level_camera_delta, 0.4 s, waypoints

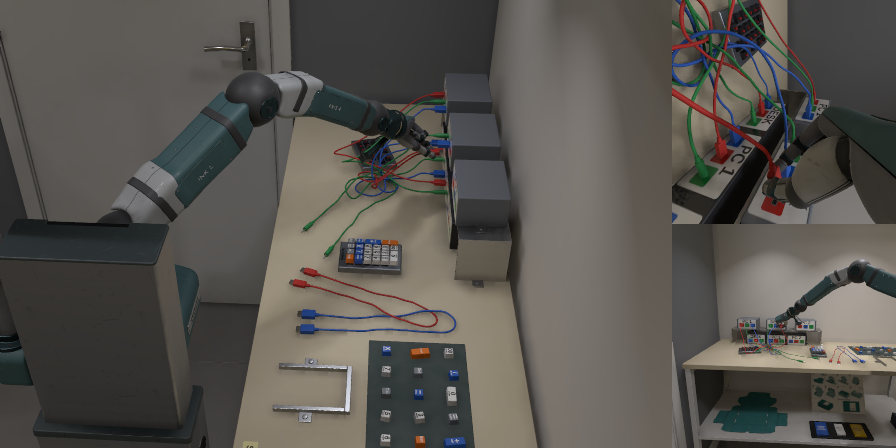R 222 1038 1670, 74 67 -1, 1 0 100, 5, tips 15 32 125, 16 58 126, 7 45 63. Base. Camera 1184, 0 60 80, 100 0 0

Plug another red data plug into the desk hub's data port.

R513501499503506508495t501513497i502488496m500500500 B500500500
